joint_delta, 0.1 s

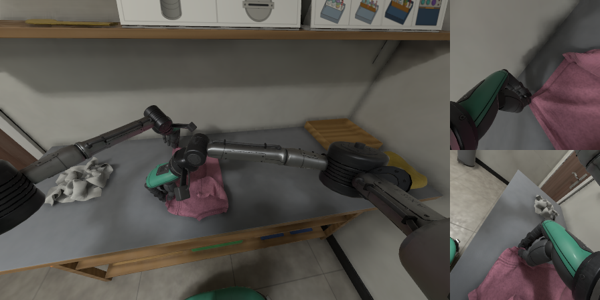R joints 78 23 -84 101 75 -50 -6, 417 125 857, 1 7 -100, 14 99 7, 0, tips 16 35 123, 21 48 125, 7 48 126, -12 47 122, -28 49 109. L joints 82 26 -81 69 47 -61 39, 682 121 840, 1 14 -99, -99 16 1, 0, tips 15 -40 124, 21 -52 126, 4 -46 124, -13 -47 121, -28 -49 109. Torso joints 225. Base. Head -9 34. Camera 151 -13 1281, 72 -12 -68, -15 -99 2

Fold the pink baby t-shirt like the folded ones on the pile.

R494532514522519511475500t504534483i497480490m498489494r500500500l500500500 L512474485490474471508500t505466482i497524489m501507496l500499500 B500500500 E499500
